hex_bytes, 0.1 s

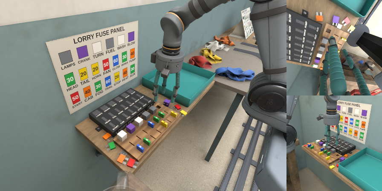R 104 417 541, -1 100 -1, 89 1 45, 67. Base. Camera 542, 2 61 79, 100 -3 0

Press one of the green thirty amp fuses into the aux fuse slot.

7BF7F78B77FE7FD869C0F800800800
